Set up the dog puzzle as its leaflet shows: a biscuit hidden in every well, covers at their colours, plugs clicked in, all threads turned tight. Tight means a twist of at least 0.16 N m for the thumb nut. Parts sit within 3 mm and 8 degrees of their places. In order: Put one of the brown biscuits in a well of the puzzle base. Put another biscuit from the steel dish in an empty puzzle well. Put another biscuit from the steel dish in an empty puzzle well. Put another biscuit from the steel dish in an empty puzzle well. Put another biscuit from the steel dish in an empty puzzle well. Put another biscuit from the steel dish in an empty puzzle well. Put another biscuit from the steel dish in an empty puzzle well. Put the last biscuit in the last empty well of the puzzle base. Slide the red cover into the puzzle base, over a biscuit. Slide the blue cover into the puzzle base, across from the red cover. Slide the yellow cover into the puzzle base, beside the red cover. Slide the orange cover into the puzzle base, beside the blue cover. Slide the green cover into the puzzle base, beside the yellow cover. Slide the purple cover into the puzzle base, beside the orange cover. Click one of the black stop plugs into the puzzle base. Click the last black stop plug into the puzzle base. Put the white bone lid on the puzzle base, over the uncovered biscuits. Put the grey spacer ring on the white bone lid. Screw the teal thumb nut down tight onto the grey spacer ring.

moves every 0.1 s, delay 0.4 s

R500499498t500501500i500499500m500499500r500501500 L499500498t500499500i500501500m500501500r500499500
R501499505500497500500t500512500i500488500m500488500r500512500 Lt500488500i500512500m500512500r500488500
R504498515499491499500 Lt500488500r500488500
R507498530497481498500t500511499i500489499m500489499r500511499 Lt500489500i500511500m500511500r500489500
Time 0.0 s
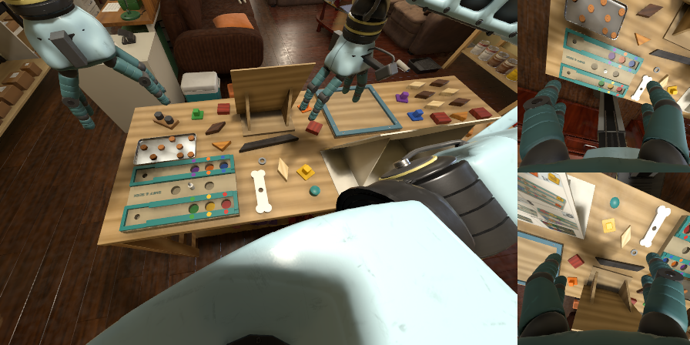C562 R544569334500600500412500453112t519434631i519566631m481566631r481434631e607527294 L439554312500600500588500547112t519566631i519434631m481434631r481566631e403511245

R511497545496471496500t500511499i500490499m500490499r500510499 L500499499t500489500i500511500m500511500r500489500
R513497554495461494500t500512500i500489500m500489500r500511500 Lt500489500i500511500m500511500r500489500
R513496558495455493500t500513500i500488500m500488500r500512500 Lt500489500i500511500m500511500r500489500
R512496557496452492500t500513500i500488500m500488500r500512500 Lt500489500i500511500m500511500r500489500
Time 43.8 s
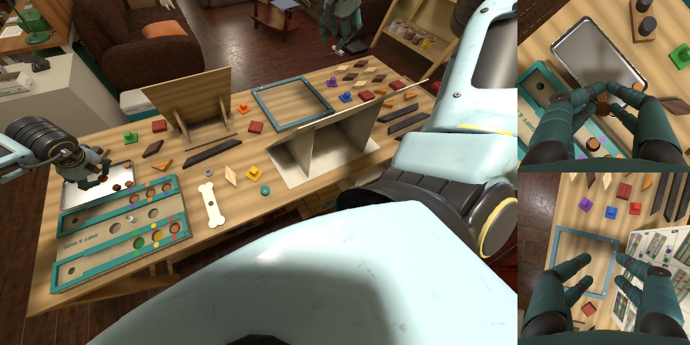C562 R560565400527594521562500421032t519476631i519524631m481524631r481476631e574514317 L379612304459591508517499599000t519510628i519495627m481482631r481517630e383537229

L543500460498448499500
L545504460498448499500
L546508459498447499500
L547512458499447499500
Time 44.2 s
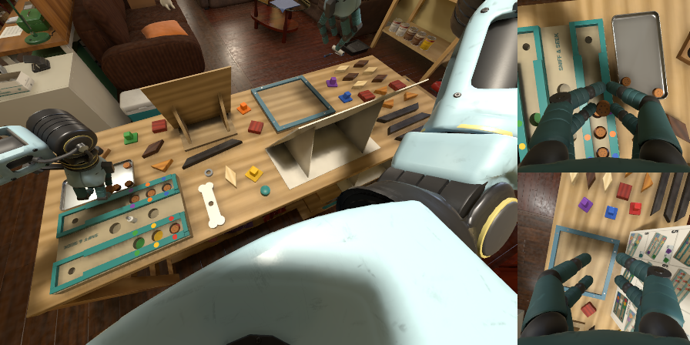C562 R560565400527594521562500421032t519476631i519524631m481524631r481476631e574514317 L393609290462591484458498591000t519510628i519495627m481482631r481517630e384536232

L548515458499448499500
L548517460499453499500e496510493
L545517463498458499500
L536518470499467499500
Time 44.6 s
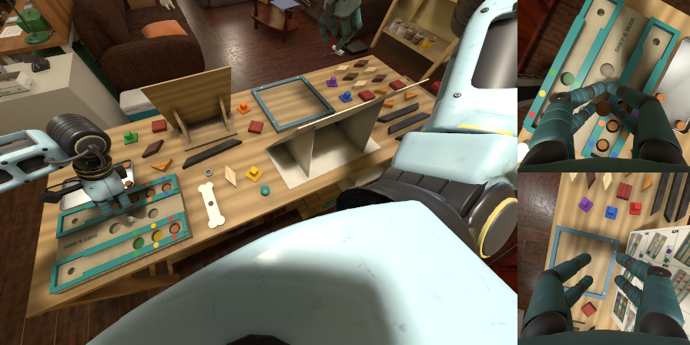C562 R560565400527594521562500421032t519476631i519524631m481524631r481476631e574514317 L409612277478591465414499551000t519510628i519495627m481482631r481517630e384538232

L525517478499476499500
L514512488499486499500
L507507494
hold
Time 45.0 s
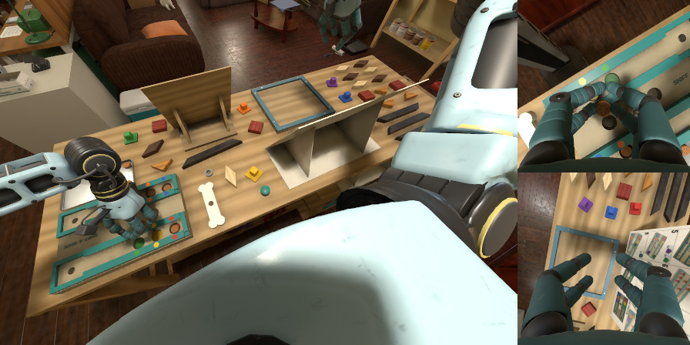C562 R560565400527594521562500421032t519476631i519524631m481524631r481476631e574514317 L424618265497591458400499504000t519510628i519495627m481482631r481517630e383541229

hold
hold
hold
hold
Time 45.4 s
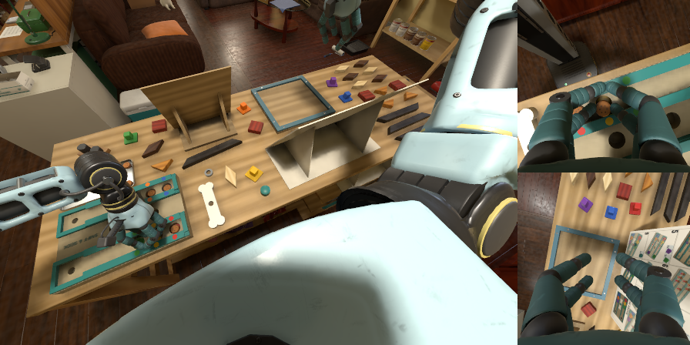C562 R560565400527594521562500421032t519476631i519524631m481524631r481476631e574514317 L428621262503591458400499492000t519510628i519495627m481482631r481517630e382543229

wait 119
L499505498
L498511497501500499500t500502501i500497501m500511497r500490497
L498512497t500507502i500490503m500503499r500498499
L498509497t500512502i500483504m500496500r500505500
Lt500511502i500484503m500494500r500507500
L500502499i500489502m500494500r500507501
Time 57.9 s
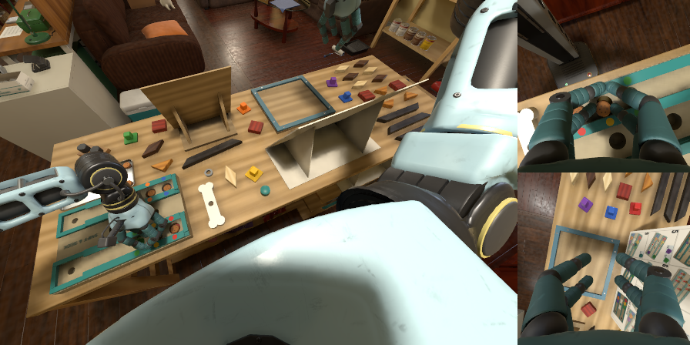C562 R560565400527594521562500421032t519476631i519524631m481524631r481476631e574514317 L427622262503591458400500492000t519510628i519495627m481482631r481517630e382544229

Lr500504501
L500498499m500499500r500501500
L500490499
L497480501500502500500
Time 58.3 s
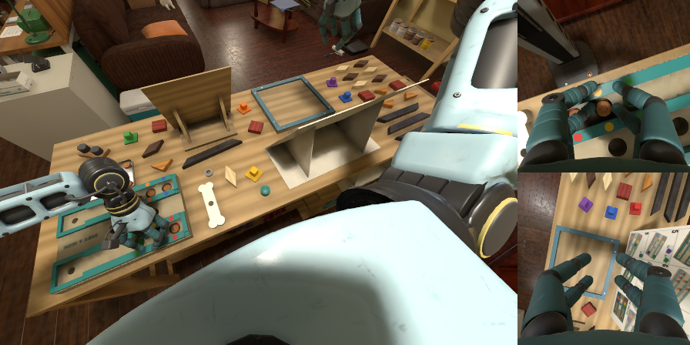C562 R560565400527594521562500421032t519476631i519524631m481524631r481476631e574514317 L427625261504591458400501492026t519522631i519480630m481478631r481522631e382545228

L487470509500506500500
L474464519500512500500
L460463531500518500500
L451468538500523501500
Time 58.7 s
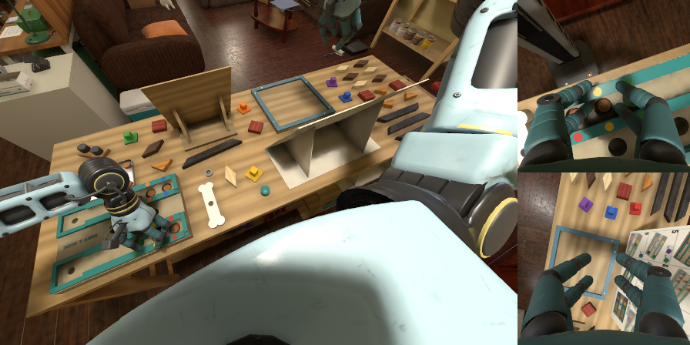C562 R560565400527594521562500421032t519476631i519524631m481524631r481476631e574514317 L427623261504591458400501492031t519524631i519476631m481476631r481524631e382544228

L445477544500527501500
L442488546500530501500e510493522
L441502547500531501500e512498526
L441514546501531502500
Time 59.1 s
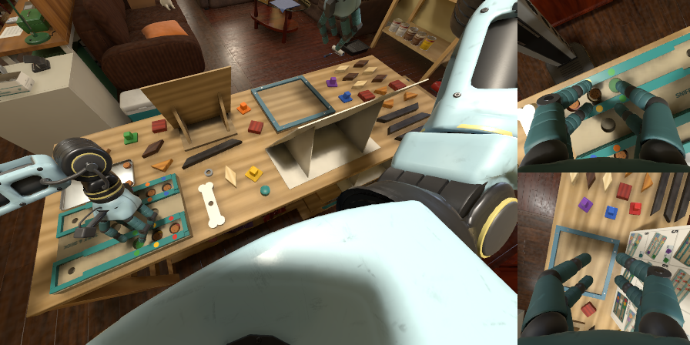C562 R560565400527594521562500421032t519476631i519524631m481524631r481476631e574515317 L418612269498591459400501506031t519524631i519476631m481476631r481524631e382539228

L444525544501530502500
L447532542501529502500
L454534536501525502500
L462534529501520502500
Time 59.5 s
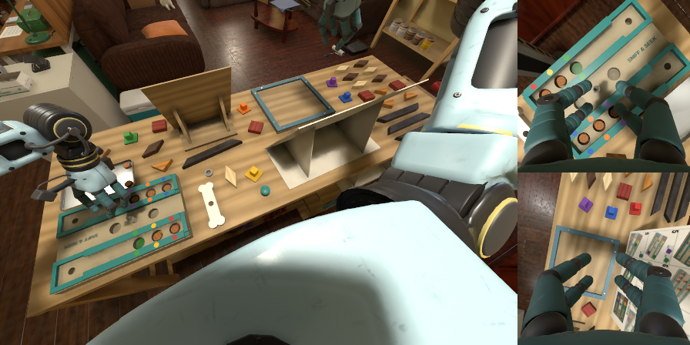C562 R560566400527594521562500421032t519476631i519524631m481524631r481476631e574514317 L398609284485591461408502538031t519524631i519476631m481476631r481524631e386538236

L474529520502514502500
L484524512502510501500
L492515505
L496508501
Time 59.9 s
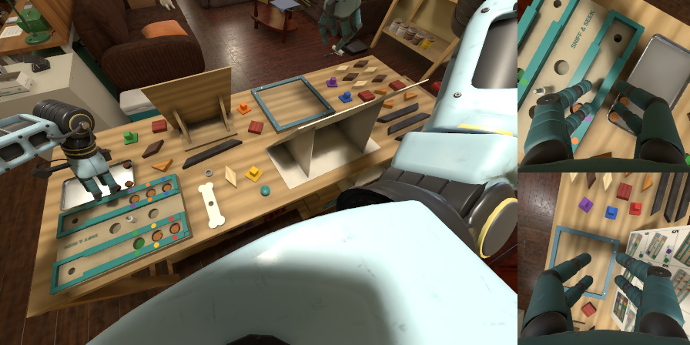C562 R560566400527594521562500421032t519476631i519524631m481524631r481476631e574514316 L381619298474591467424502564031t519524631i519476631m481476631r481524631e391545245

hold
hold
L500500499
hold
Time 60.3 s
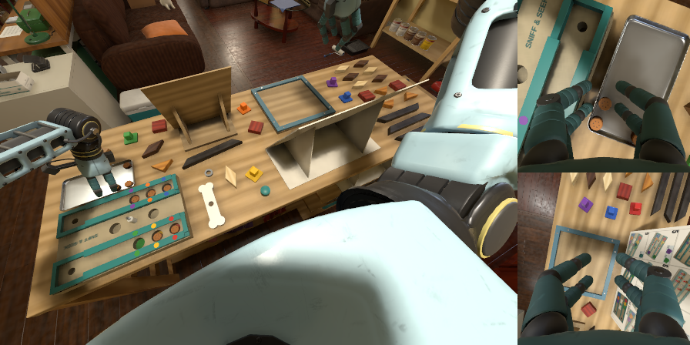C562 R560566400527594521562500421032t519476631i519524631m481524631r481476631e574514316 L376626303470591470431501572031t519524631i519476631m481476631r481524631e392548247

hold
L499505499
L498509500500500501500
L496509502
L495506504
L494504505
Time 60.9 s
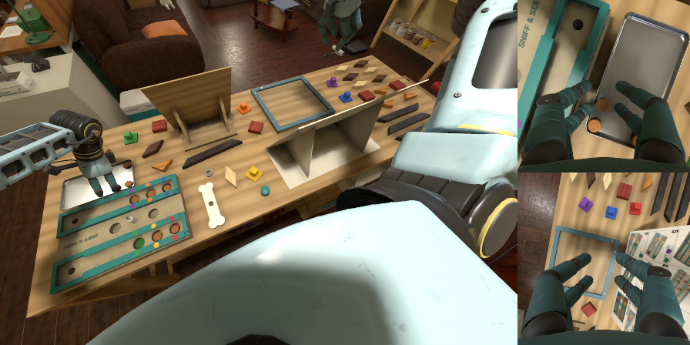C562 R560566400527594521562500421032t519476631i519524631m481524631r481476631e574514316 L375627303470591471431500573031t519524631i519476631m481476631r481524631e392548247

L494503505
L494505504
L495506503
L496508502m500505500
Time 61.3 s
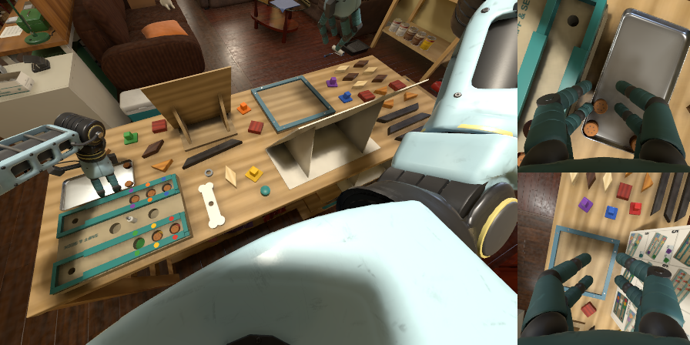C562 R560566400527594521562500421032t519476631i519524631m481524631r481476631e574514316 L374630304469591471431500572031t519524631i519476631m481475631r481524631e394551249

L497509501m500508500
Lm500509500
Lm500508500
Lm500509499
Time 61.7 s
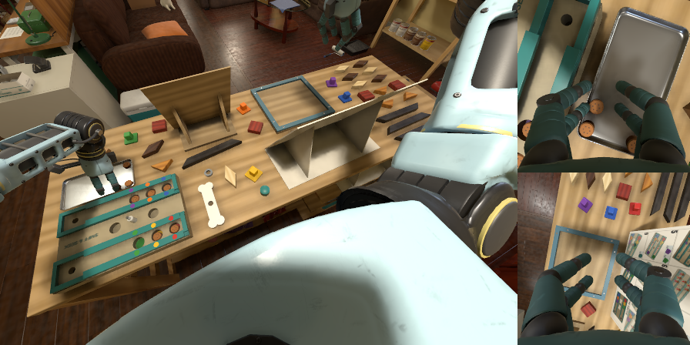C562 R560566400527594521562500421032t519476631i519524631m481524631r481476631e573515317 L372630306470591471431501573031t519524631i519476631m481470631r481524631e395552251

Lm500510499
hold
Lm500511499
hold
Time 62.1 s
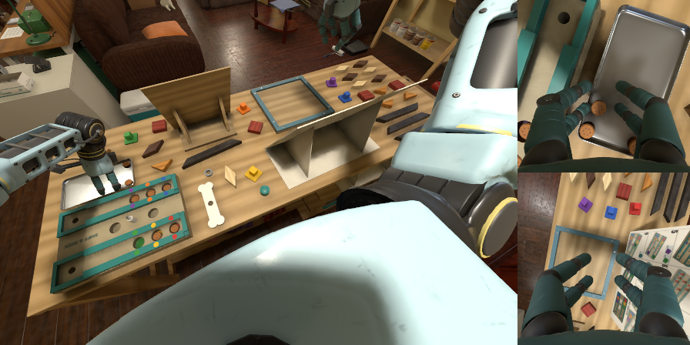C562 R560566400527594521562500421032t519476631i519524631m481524631r481476631e573515318 L372631307470591471431501573031t519524631i519476631m481472631r481524631e395553252

Lm500512499
hold
Lm500512499
Lm500512499
Lm500512499
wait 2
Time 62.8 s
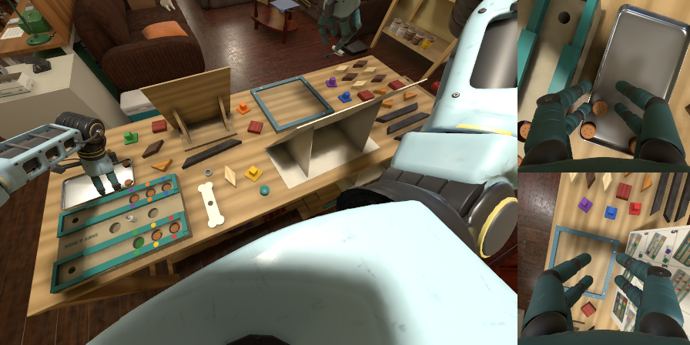C562 R560566400527594521562500421032t519476631i519524631m481524631r481476631e573515318 L372631307470591471431501573031t519524631i519476631m481474631r481524631e395553252

hold
hold
hold
hold
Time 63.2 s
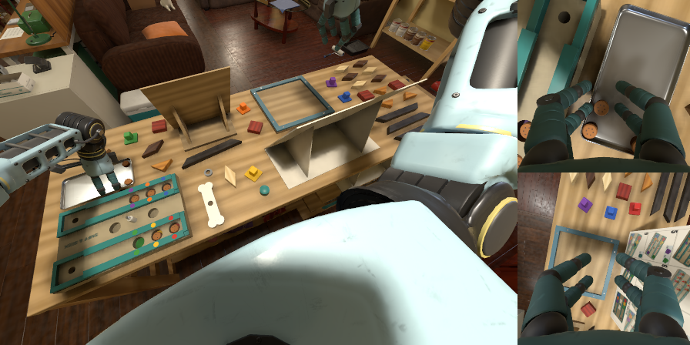C562 R560566400527594521562500421032t519476631i519524631m481524631r481476631e573515318 L372631307470591471431501573031t519524631i519476631m481476631r481524631e395553252

hold
Lm500509499
L498504499501500502500
L498503499501500503500m500508499
L498501499
L498500499
Lm500505500
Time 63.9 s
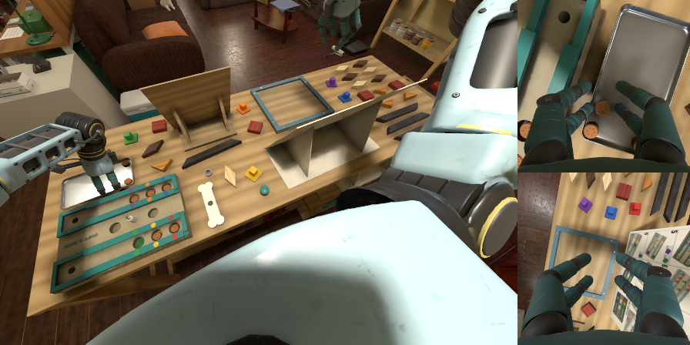C562 R560566400527594521562500421032t519476631i519524631m481524631r481476631e573515318 L372631307470591471431501573031t519524631i519476631m481478631r481524631e395553252

L498500499m500503500
L497501501m500501500
L495501503m500499500
L494501504
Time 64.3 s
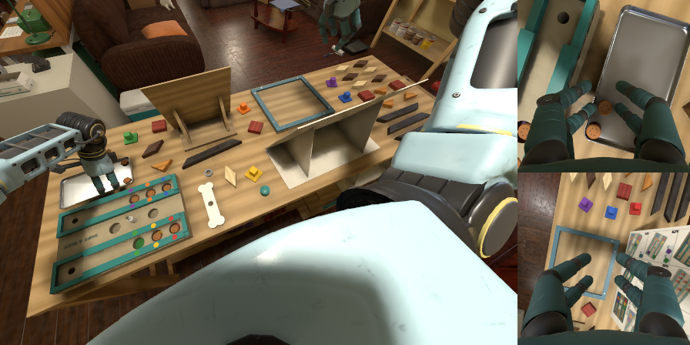C562 R560566400527594521562500421032t519476631i519524631m481524631r481476631e574515317 L372630306469590471431499573031t519524631i519476631m481482631r481524631e395552251

L493501505m500499500
L493501505m500499500
L493501505
L493501505
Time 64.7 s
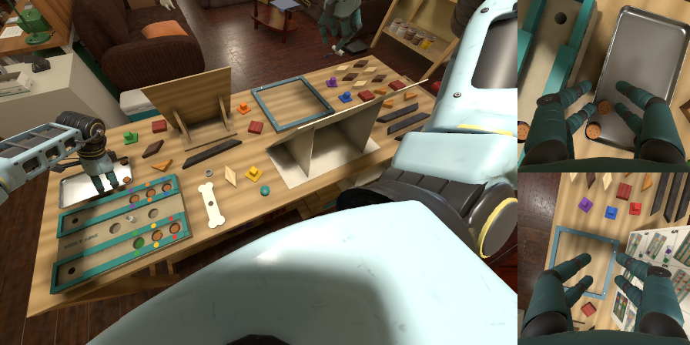C562 R560565400527594521562500421032t519476631i519524631m481524631r481476631e574515317 L371630307468590471431499573031t519524631i519476631m481479631r481524631e396552252

L493501505m500501500
L495501503
hold
L498501500
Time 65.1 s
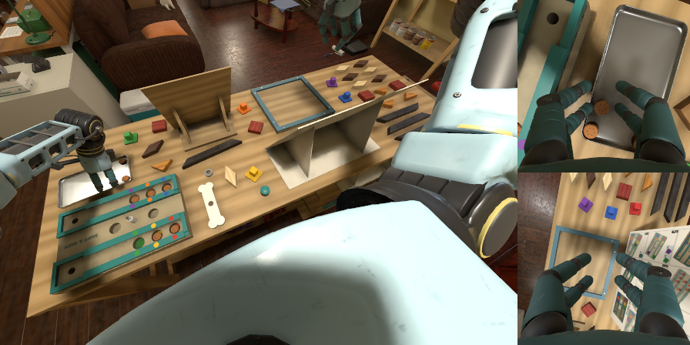C562 R560566400527594521562500421032t519476631i519524631m481524631r481476631e574515317 L369630309468590471431499573031t519524631i519476631m481476631r481524631e398554254

Lm500503499
Lm500504499
hold
hold
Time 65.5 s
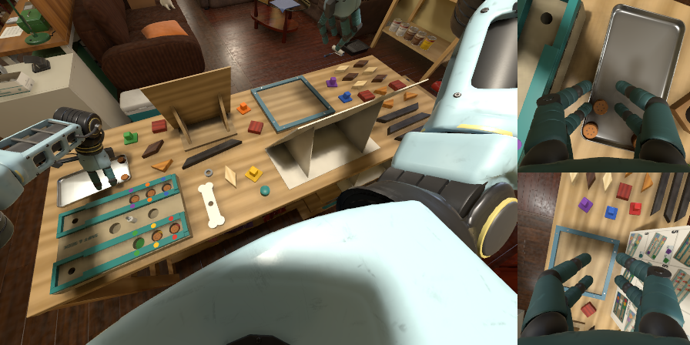C562 R560566400527594521562500421032t519476631i519524631m481524631r481476631e574514317 L368630311468590471431499573031t519524631i519476631m481474631r481524631e400555255

hold
L501501497m500504500
L502501495
L504501493
L505501492
L506501491
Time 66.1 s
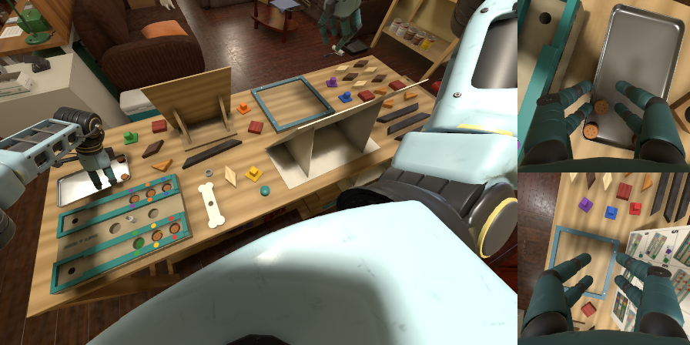C562 R560566400527594521562500421032t519476631i519524631m481524631r481476631e574515317 L368630311468590471431499573031t519524631i519476631m481475631r481524631e400555255

L507500491m500498501
L506500492m500495501
L504499494m500495501
L502498495
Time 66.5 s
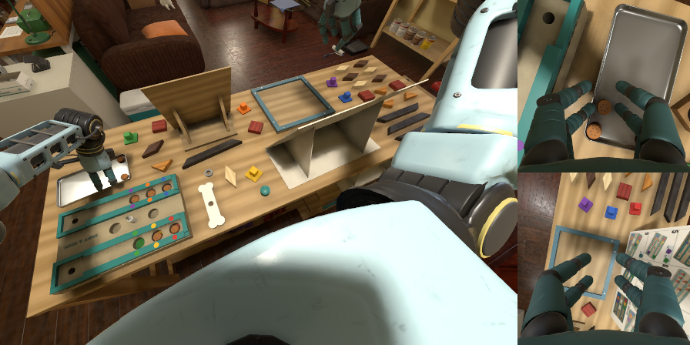C562 R560566400527594521562500421032t519476631i519524631m481524631r481476631e574514317 L369630309468590472431499573031t519524631i519476631m481481630r481524631e398553253

L501496496
L501495497
L501495498
L501496498
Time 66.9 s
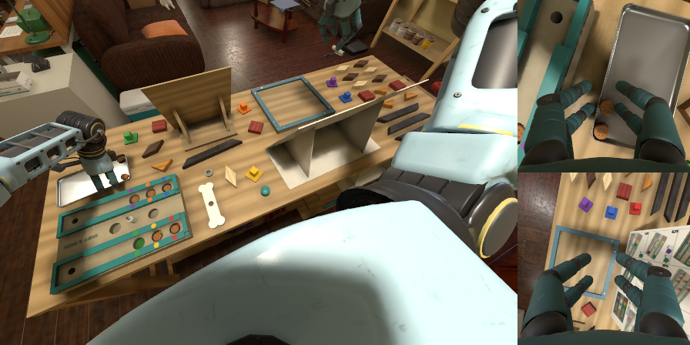C562 R560565400527594521562500421032t519476631i519524631m481524631r481476631e574514316 L371631307468590472432498573031t519524631i519476631m481477631r481524631e396552251

hold
hold
hold
hold
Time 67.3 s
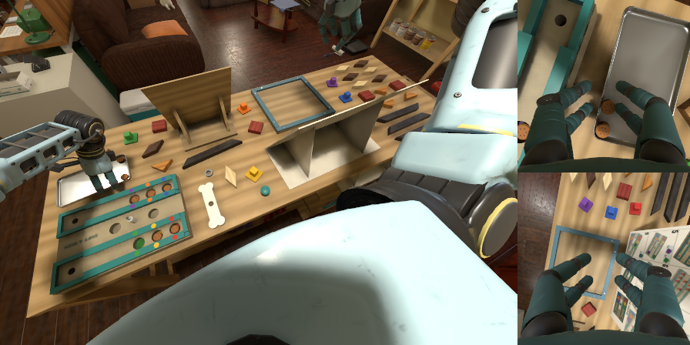C562 R560565400527594521562500421032t519476631i519524631m481524631r481476631e574514316 L372629307468590471431499573031t519524631i519476631m481476631r481524631e396551251

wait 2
L498500501
L496500503
L494500505
L493500506
L493500506
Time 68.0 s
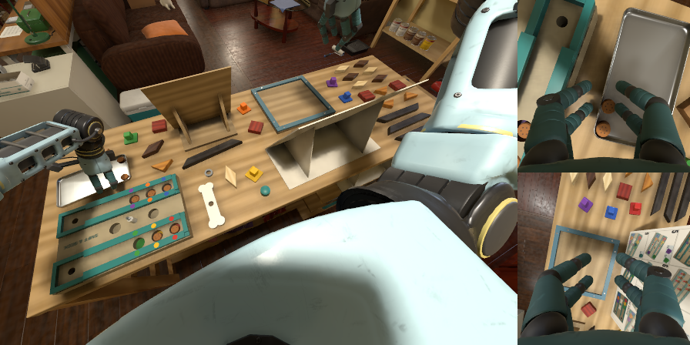C562 R560565400527594521562500421032t519476631i519524631m481524631r481476631e574514316 L372629307468590471431499573031t519524631i519476631m481476631r481524631e396551251

L493499506
L494499504
L495499503
hold
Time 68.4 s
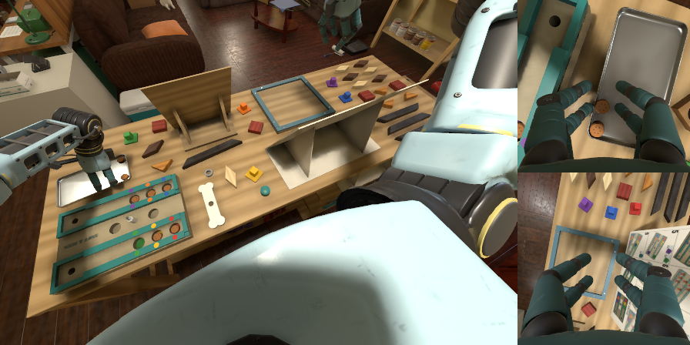C562 R560566400527594521562500421032t519476631i519524631m481524631r481476631e574514316 L369629309468590471431499573031t519524631i519476631m481476631r481524631e398553253

L498500500
hold
hold
hold
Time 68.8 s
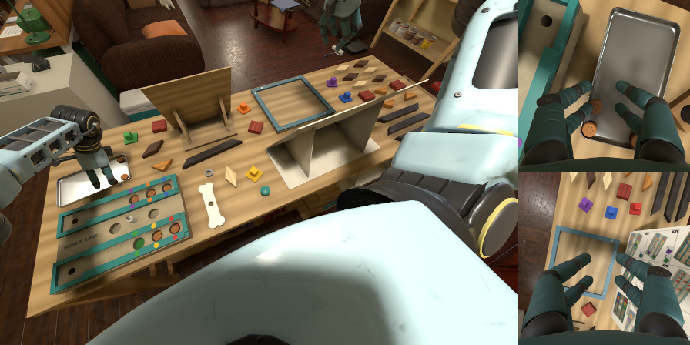C562 R560566400527594521562500421032t519476631i519524631m481524631r481476631e574514316 L368629311468590471431499573031t519524631i519476631m481476631r481524631e400554255

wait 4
L500500497
hold
hold
hold
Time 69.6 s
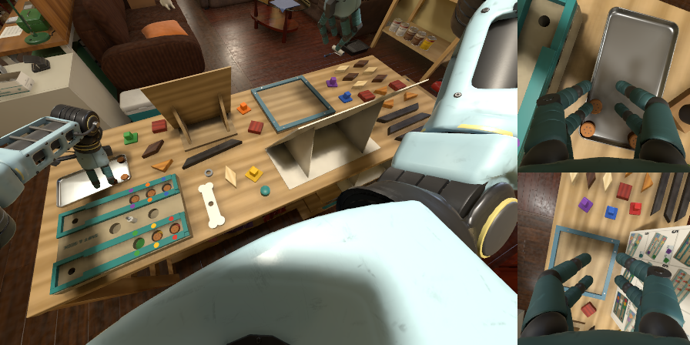C562 R560566400527594521562500421032t519476631i519524631m481524631r481476631e574514316 L367629311468590471431499573031t519524631i519476631m481476631r481524631e401554256

hold
Lm500500499
hold
hold
L498500500
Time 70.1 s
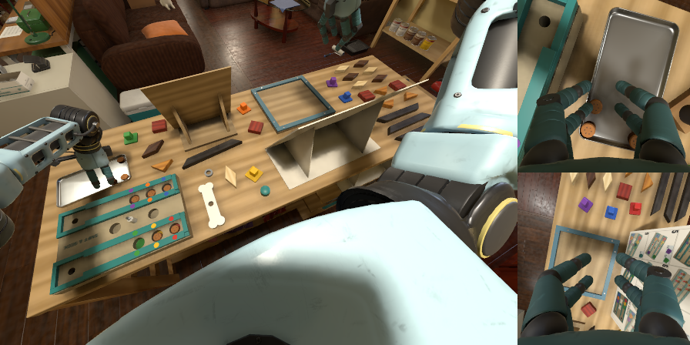C562 R560566400527594521562500421032t519476631i519524631m481524631r481476631e574514316 L367629311468590471431499573031t519524631i519476631m481476631r481524631e400554255

L497499502
L495499503m500500501
L495499504
L495500503
